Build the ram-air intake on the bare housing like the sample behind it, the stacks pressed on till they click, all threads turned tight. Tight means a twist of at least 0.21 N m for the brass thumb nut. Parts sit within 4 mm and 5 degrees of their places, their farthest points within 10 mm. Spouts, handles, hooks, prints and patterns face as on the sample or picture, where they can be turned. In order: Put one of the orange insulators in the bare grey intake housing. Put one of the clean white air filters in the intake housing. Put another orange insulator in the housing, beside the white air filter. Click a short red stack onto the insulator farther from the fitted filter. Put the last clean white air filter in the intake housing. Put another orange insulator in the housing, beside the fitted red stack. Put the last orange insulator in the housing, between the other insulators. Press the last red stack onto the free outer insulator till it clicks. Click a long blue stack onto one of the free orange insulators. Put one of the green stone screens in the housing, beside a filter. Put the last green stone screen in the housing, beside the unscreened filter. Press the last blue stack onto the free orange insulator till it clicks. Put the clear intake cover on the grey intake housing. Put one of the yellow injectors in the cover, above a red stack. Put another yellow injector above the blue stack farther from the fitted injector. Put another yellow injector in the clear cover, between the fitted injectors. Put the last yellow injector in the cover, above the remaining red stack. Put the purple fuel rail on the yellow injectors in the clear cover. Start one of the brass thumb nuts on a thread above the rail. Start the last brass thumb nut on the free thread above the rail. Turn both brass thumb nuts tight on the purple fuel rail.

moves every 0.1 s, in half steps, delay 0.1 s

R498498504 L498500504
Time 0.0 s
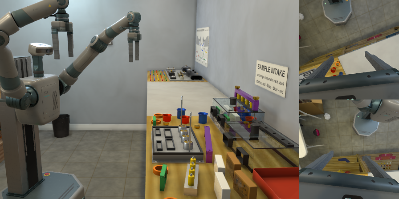C513 R392531610500600500523500597128e318502590 L475543706500600500523500597128e412517747

hold
Le504498502
hold
R498500501e500490493 Le503484515
Re500486488 L497500502e501476521
Re499480487 Le503468527
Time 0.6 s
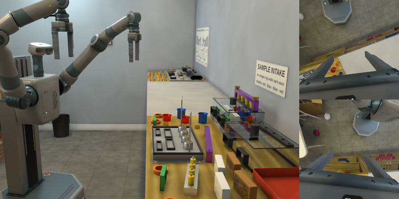C513 R392531610500600500523500597128e318501590 L475543706500600500523500597128e412515748

Re497478485 Le502466529
Re496474483 Le503462531
Re498472482 Le505460530
Re497468481 Le506456532
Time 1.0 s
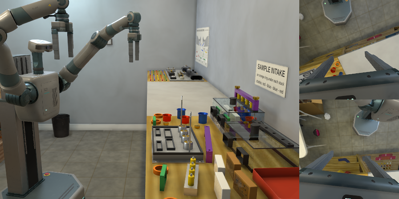C513 R392531610500600500523500597128e317498588 L475543706500600500523500597128e412509753

Re496466479 Le506454532
Re498462478 Le508452531
Re498460478 Le508450531
Re498460478 Le508450528
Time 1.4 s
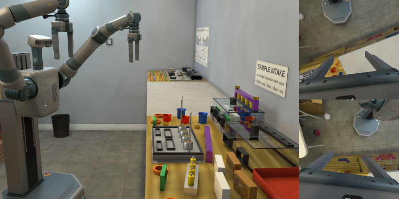C513 R392531610500600500523500597128e316493584 L475543706500600500523500597128e413502758

Re499460477 Le510452527
Re500460478 Le511452524
Re501460480 Le511454521
Re501460480 Le512456519
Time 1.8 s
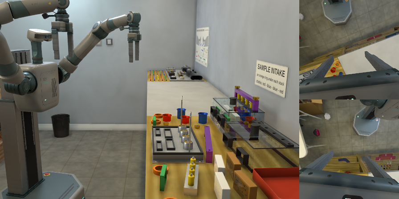C513 R392531610500600500523500597128e315486581 L475543706500600500523500597128e414493763

Re503460482 Le512456519
Re504460481 Le512456516
Re504460481 Le512456516
Re505460482 Le513456513
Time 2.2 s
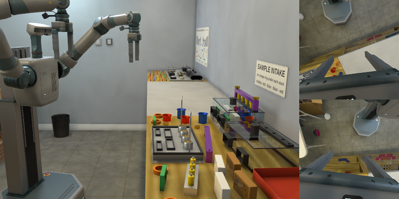C513 R392531610500600500523500597128e314480578 L475543706500600500523500597128e415486766

Re506458484 Le513458513
Re506458484 Le514458510
Re506462484 Le513462509
Re507468486 Le512468507
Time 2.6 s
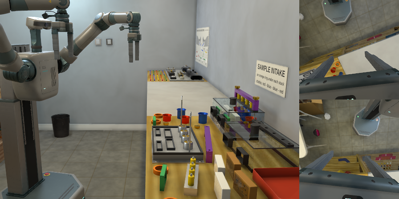C513 R392531610500600500523500597128e315473575 L475543706500600500523500597128e417478768

Re508472490 Le510474505
R498496504e509476492 L497496502e509480503
Re507480493 Le508484502
hold
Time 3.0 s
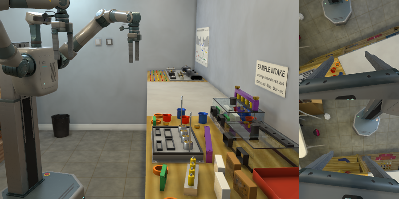C513 R392531610500600500523500597128e315468573 L475543706500600500523500597128e418473770

Re507490496 Le506492498
hold
hold
hold
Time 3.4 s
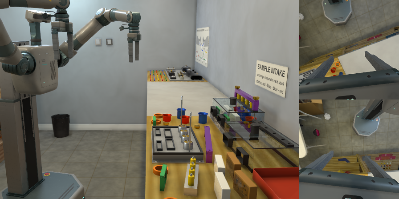C513 R392531610500600500523500597128e315466572 L475543706500600500523500597128e418471770

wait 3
Re506494498 L498498504e505498497
R498498501e506488498 Le506494498
Re507484496 Le509488499
Re508482495 Le510486501
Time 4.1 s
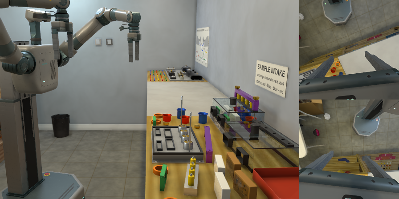C513 R392531610500600500523500597128e315466572 L475543706500600500523500597128e419470770

Re509478492 Le512482500
Re511474491 L499500503e512480500
Re512470490 Le513476499
Re512468490 Le514472500
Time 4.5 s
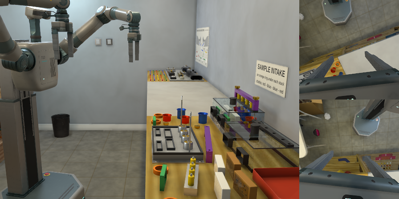C513 R392531610500600500523500597128e316462571 L475543706500600500523500597128e420467771

Re514466489 Le514470500
R498500504e516462488 Le514468500
Re516460488 L497500502e516466499
Re517458489 Le518466498
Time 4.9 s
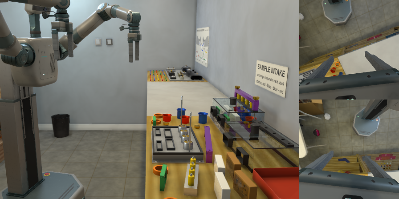C513 R392531610500600500523500597128e317457569 L475543706500600500523500597128e421462771

Re519458488 Le518466498
Re519458488 Le518466498
Re520458490 Le518468498
Re520458490 Le519470497
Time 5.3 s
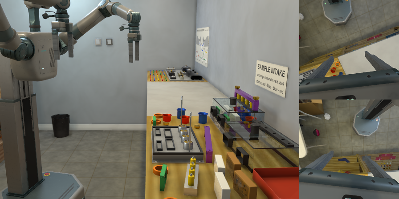C513 R392531610500600500523500597128e319450567 L475543706500600500523500597128e424455771

Re522458490 Le518468495
Re522458490 Le518468495
Re522458490 Le517468494
Re523458492 Le517470494
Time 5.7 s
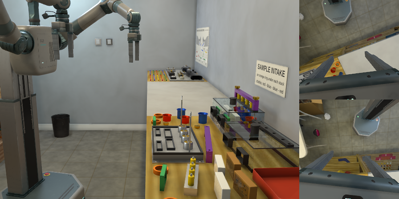C513 R392531610500600500523500597128e322444565 L475543706500600500523500597128e426450771

Re523460492 Le517470494
R497496502e526460493 L497496502e517472494
Re526460493 Le519472493
Re527462494 Le516472492
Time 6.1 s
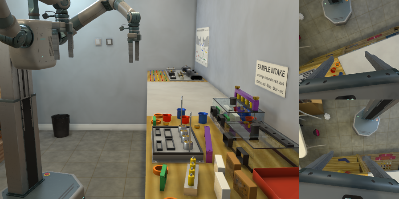C513 R392531610500600500523500597128e325437564 L475543706500600500523500597128e428444771

Re526466495 Le515478490
Re521472496 Le513482491
Re519478497 Le510488494
L499496503
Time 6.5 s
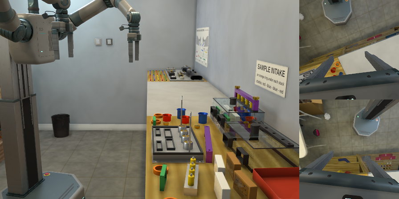C513 R392531610500600500523500597128e328431563 L475543706500600500523500597128e430440770

R498496504e513488499 Le507496496
hold
hold
hold
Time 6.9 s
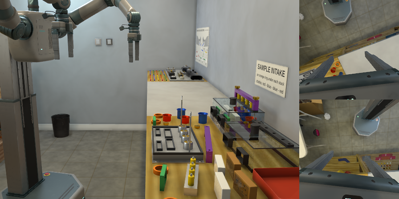C513 R392531610500600500523500597128e329429563 L475543706500600500523500597128e431438769

hold
hold
B501498502
B504493505
B508486509
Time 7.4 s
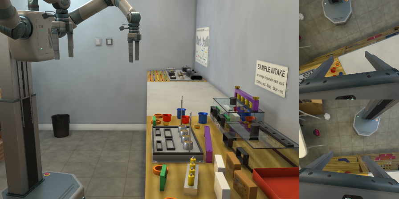C513 R392531610500600500523500597128e330429562 L475543706500600500522500597128e431438769

B511480512
B515475516
B518469520
B521464524
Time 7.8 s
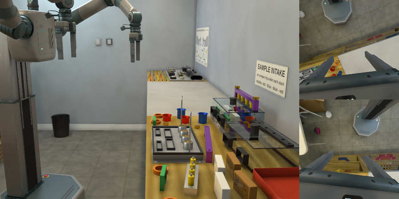C513 R398531605500600500519500598128e338429554 L478543704500600500519500598128e432438765

B524459527
B527455529
B529451532
B531448535
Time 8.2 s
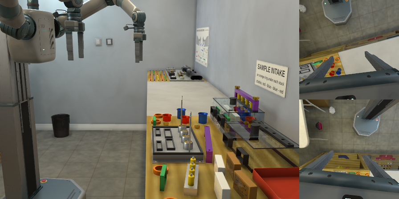C513 R412531593500600500511500599128e357429538 L484543698500600500511500599128e433438755

B534445537
B535443538
B536441539
B537440540
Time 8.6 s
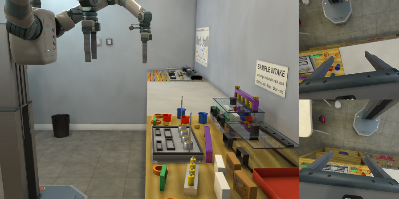C513 R434531578500600500500500600128e385429518 L494543691500600500500500600128e437438743

B538439541
B537438541
B537439541
B537440540
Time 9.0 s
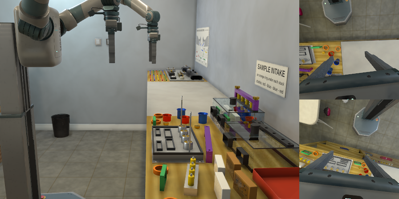C513 R460531565500600500488500599128e419429500 L505543684500600500487500599128e442438729

B536442538
B534444537
B532447536
R495496503 B530450534
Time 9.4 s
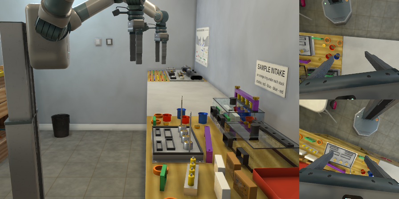C513 R487531556500600500476500597128e453429486 L517543679500600500476500597128e449438716

B527454530
B525458527
B522462525
B519467522
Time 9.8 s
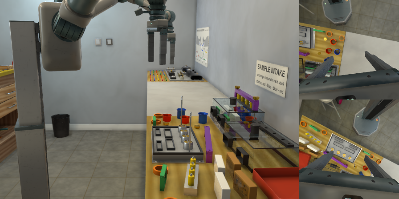C513 R508531551500600500467500594128e481429478 L527543677500600500467500594128e456438707

B516473518
B513479514
B509484510
B505490507
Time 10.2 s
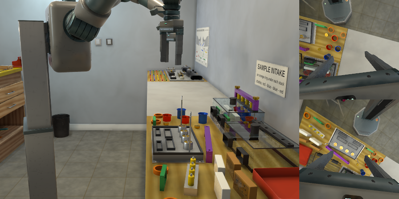C513 R521531549499600500462500592128e498429475 L533543676500600500461500592128e460438702

hold
hold
hold
hold
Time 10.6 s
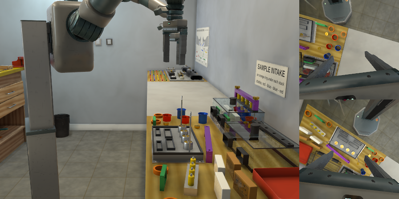C513 R524531549500600500460500592128e502429474 L534543676500600500460500592128e460438701

hold
hold
hold
hold
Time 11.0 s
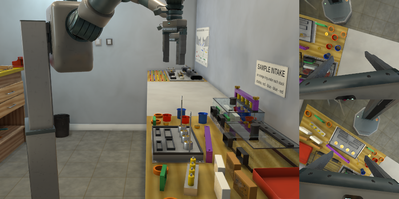C513 R524531549500600500461500592128e502429474 L534543676500600500460500592128e461438701

hold
hold
hold
hold
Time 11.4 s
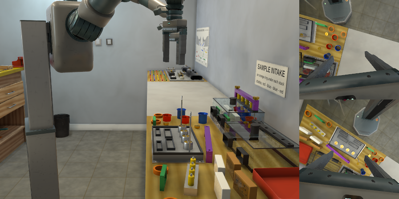C513 R523531549500600500460500592128e502429474 L534543676500600500460500592128e461438701

hold
R495508484500500500460
R492518462500498500460
R490538425500498500460
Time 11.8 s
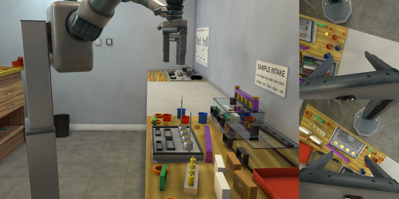C513 R524531549500600500460500592126e502429474 L534543676500600500460500592128e461438701

R487556392500498500481
R487570368500498500500
R486574359499496498500
R486566378e439656380
